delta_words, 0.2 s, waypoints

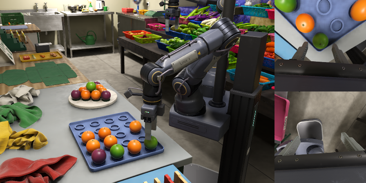R 221 256 1728, 0 100 0, 58 0 81, 110. L 52 507 873, 0 100 0, 32 0 95, 64. Base. Camera 586, 0 37 93, 100 0 0

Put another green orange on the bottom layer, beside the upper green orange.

R right 0 L down 14 away 1 B500500500
